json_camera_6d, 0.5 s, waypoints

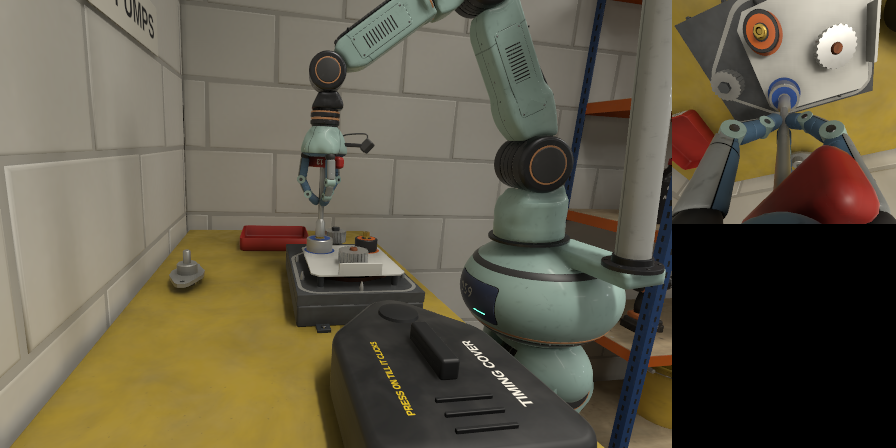R -30 -53 799, -5 98 20, -61 13 -78, 6, tips 0 -11 146, 9 5 146, -10 6 146. Base. Camera 1161, 5 -98 -21
{"arm": {"position": [-0.030, -0.053, 0.799], "rotation": [0.792, 0.161, -0.588, -0.608, 0.127, -0.784], "gripper": 0.006, "thumb": [0.000, -0.011, 0.146], "index": [0.009, 0.005, 0.146], "middle": [-0.010, 0.006, 0.146]}, "base": [0.000, 0.000, 0.000]}

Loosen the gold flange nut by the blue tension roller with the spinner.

{"arm": {"position": [-0.032, -0.053, 0.799], "rotation": [0.859, -0.060, 0.509, 0.509, 0.205, -0.836], "gripper": 0.004, "thumb": [0.000, 0.006, 0.136], "index": [-0.011, -0.007, 0.131], "middle": [0.011, -0.007, 0.131]}, "base": [0.000, 0.000, 0.000]}
